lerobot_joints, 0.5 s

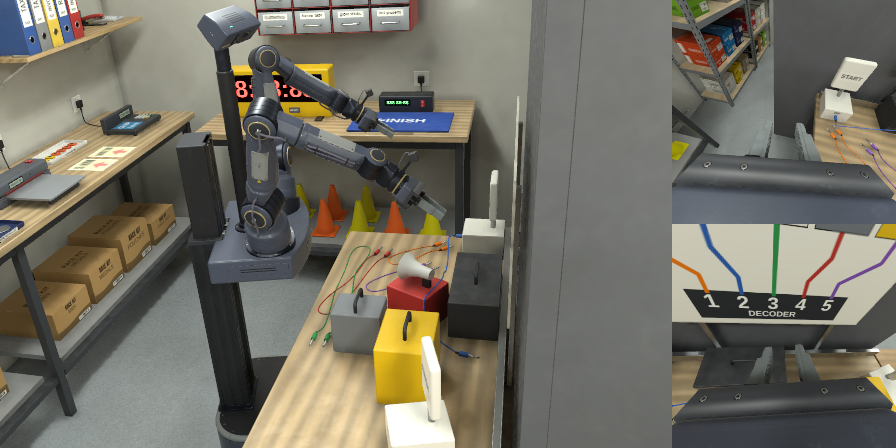R joints 20 10 8 106 90 -20 65, 562 -413 1174, 76 -33 -56, -27 -94 18, 32. L joints 81 -4 56 121 71 16 79, 484 342 1148, 82 -7 -57, -9 -100 0, 32. Torso joints 585. Base. Camera 344 -2006 1957, -3 89 -45, 100 0 -8
{"right_j1.pos": 20.0, "right_j2.pos": 9.7, "right_j3.pos": 8.3, "right_j4.pos": 105.7, "right_j5.pos": 90.0, "right_j6.pos": -19.9, "right_j7.pos": 64.8, "right_grip.pos": 29, "left_j1.pos": 80.8, "left_j2.pos": -3.9, "left_j3.pos": 56.3, "left_j4.pos": 121.4, "left_j5.pos": 70.9, "left_j6.pos": 15.6, "left_j7.pos": 79.0, "left_grip.pos": 29, "t1.pos": 584.9, "forward.pos": 0.0, "left.pos": 0.0, "turn_left.pos": 0.0}

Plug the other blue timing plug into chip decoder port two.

{"right_j1.pos": 30.1, "right_j2.pos": 25.2, "right_j3.pos": 23.4, "right_j4.pos": 80.6, "right_j5.pos": 104.7, "right_j6.pos": -43.4, "right_j7.pos": 38.5, "right_grip.pos": 29, "left_j1.pos": 80.8, "left_j2.pos": -4.0, "left_j3.pos": 56.2, "left_j4.pos": 121.4, "left_j5.pos": 71.0, "left_j6.pos": 15.8, "left_j7.pos": 79.0, "left_grip.pos": 29, "t1.pos": 584.8, "forward.pos": 0.0, "left.pos": 0.0, "turn_left.pos": 0.0}
